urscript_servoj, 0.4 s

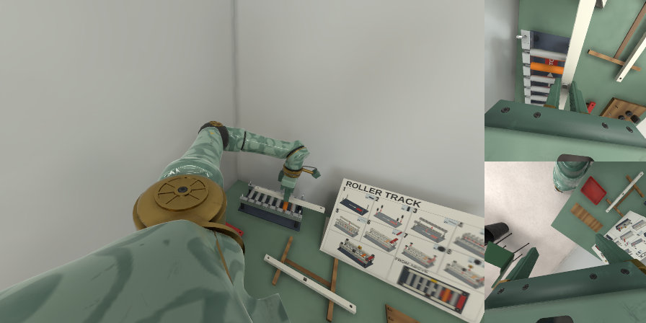R joints 144 34 -99 94 -97 133 -167, 379 -161 1356, 0 0 -100, 0 100 0, 110. L joints 88 79 -99 93 -118 88 -57, 413 500 962, 0 -1 -100, -71 -70 1, 17. Torso joints 383. Base. Head 72 32. Camera 79 86 1443, 27 81 -53, 95 -31 0
servoj([2.5159, 0.5961, -1.7327, 1.6445, -1.6948, 2.3289, -2.9081]) # right
rq_move(0) # right
servoj([1.5399, 1.3789, -1.7299, 1.6275, -2.0568, 1.5443, -0.9886]) # left
rq_move(215) # left
set_torso([0.383])
set_base([0.000, 0.000, 0.0000])
set_head([1.2520, 0.5530])

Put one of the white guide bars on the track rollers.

servoj([2.5171, 0.5958, -1.7333, 1.6438, -1.6950, 2.3303, -2.9096]) # right
servoj([1.5915, 1.3217, -1.8141, 1.2090, -1.9172, 1.5147, -1.3137]) # left
rq_move(255) # left
set_base([0.000, 0.000, 0.0001])
set_head([1.2509, 0.5532])
